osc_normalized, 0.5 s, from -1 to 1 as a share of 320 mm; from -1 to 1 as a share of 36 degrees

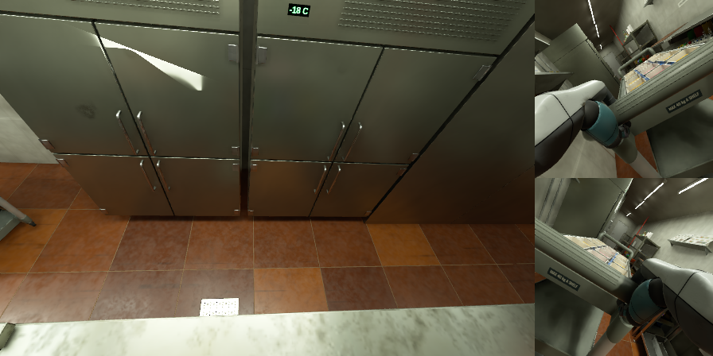R 758 -172 42, 43 0 -90, 90 -1 43, 2, tips 21 49 150, 30 60 152, 6 83 151. L 772 164 40, 41 3 -91, -91 0 -41, 0, tips 21 -49 150, 30 -61 153, 6 -53 149. Base. Camera 3748 -510 1108, -3 66 -75, 98 15 9

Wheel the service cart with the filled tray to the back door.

[0.000, 0.000, 0.000, 0.000, 0.000, 0.000, 1.00, 0.000, 0.000, 0.000, 0.000, 0.000, 0.000, 0.000, 0.000, 0.000, 0.000, 0.000, 0.000, 0.000, 0.000, 0.000, 1.00, 0.000, 0.000, 0.000, 0.000, 0.000, 0.000, 0.000, 0.000, 0.000, 0.120, -0.003, 0.000]
